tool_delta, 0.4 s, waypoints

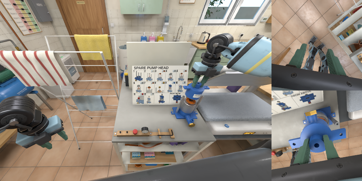R 341 305 413, -1 100 -1, 100 1 0, 32. L -338 425 166, 1 100 1, 80 -1 60, 48. Base. Head -8 40. Camera 566, 0 64 77, 100 0 0

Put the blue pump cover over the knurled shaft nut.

R502512504500500500468 L501500500501501500500 B500500500
